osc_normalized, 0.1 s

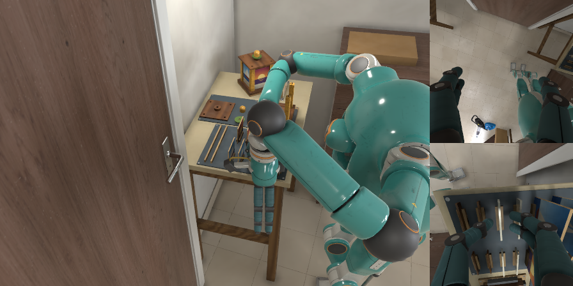R 388 -175 48, 7 -2 -100, 97 -24 7, 27, tips 0 -23 146, 12 22 147, -12 21 146. L 398 351 417, 0 -1 -100, 0 -100 1, 126, tips 0 75 145, 12 -74 147, -12 -74 147. Base. Camera 430 937 1111, 9 -74 -66, -100 -7 -5

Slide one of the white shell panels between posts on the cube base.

[-0.001, -0.001, -0.035, 0.000, 0.000, 0.000, 0.72, 0.000, 0.000, 0.000, 0.000, 0.000, 0.000, 0.000, 0.000, 0.000, 0.000, 0.000, 0.000, 0.000, 0.000, 0.000, -1.00, 0.000, 0.000, 0.000, 0.000, 0.000, 0.000, 0.000, 0.000, 0.000, 0.000, 0.000, 0.000]
